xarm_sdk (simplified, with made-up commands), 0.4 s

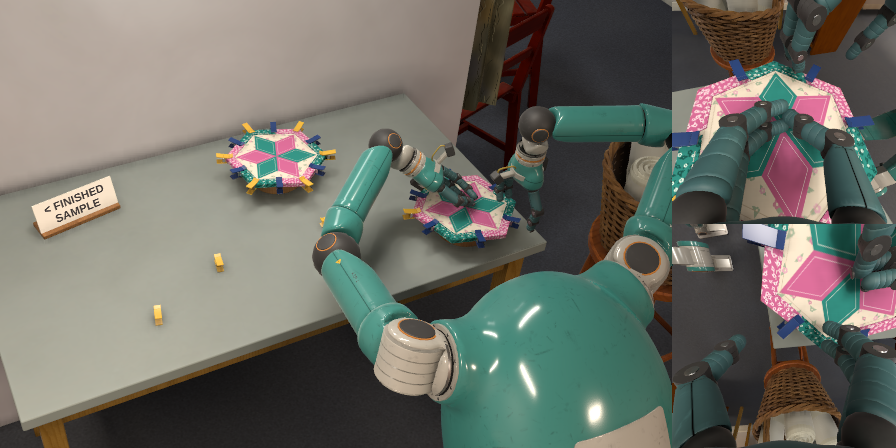R 431 -238 908, 5 -5 -100, 100 -2 5, 85, tips 0 -52 146, 12 50 147, -12 50 147. L 521 -174 886, -40 -72 -56, -90 42 11, 0, tips 0 7 144, 12 -3 146, -12 -1 143. Base. Camera -693 833 2182, 65 -36 -67, -45 -89 5
right.set_servo_cartesian([430.9, -238.0, 907.6, 177.1, 3.1, 88.7])
right.set_gripper_position(573)
right.move_thumb(0.0, -51.9, 145.7)
right.move_index(11.5, 49.9, 146.8)
right.move_middle(-11.5, 50.5, 146.6)
left.set_servo_cartesian([521.3, -174.4, 886.3, 169.3, -54.9, -105.9])
left.set_gripper_position(0)
left.move_thumb(0.0, 6.8, 144.3)
left.move_index(11.5, -3.4, 145.9)
left.move_middle(-11.5, -1.3, 143.0)
base.move(0.0, 0.0, 0.0)

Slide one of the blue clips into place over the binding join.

right.set_servo_cartesian([430.3, -248.4, 906.4, 179.3, 2.5, 111.5])
right.set_gripper_position(575)
right.move_thumb(0.0, -51.8, 145.7)
right.move_index(11.5, 50.3, 146.8)
right.move_middle(-11.5, 50.4, 146.6)
left.set_servo_cartesian([520.3, -172.1, 871.0, 168.3, -53.8, -105.3])
left.move_thumb(0.0, 4.9, 144.3)
left.move_index(11.5, -2.6, 145.5)
left.move_middle(-11.5, -4.4, 145.9)
base.move(0.1, 0.0, 0.0)
